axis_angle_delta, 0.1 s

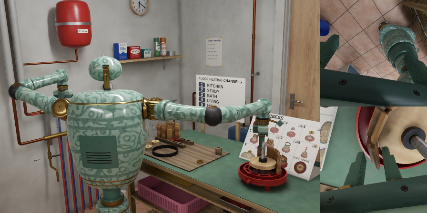R 68 -781 155, 1 0 -100, -100 9 -1, 28. L 361 376 295, 0 0 -100, 0 -100 0, 110. Base. Camera -1484 -454 714, 97 12 -21, 11 -99 -3

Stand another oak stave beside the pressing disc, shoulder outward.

right position: 0.8 0.8 2.9; rotation: 0.56 0.02 -0.83 0.9
left position: 0.0 0.0 0.0
base: 0.0 0.0 0.0
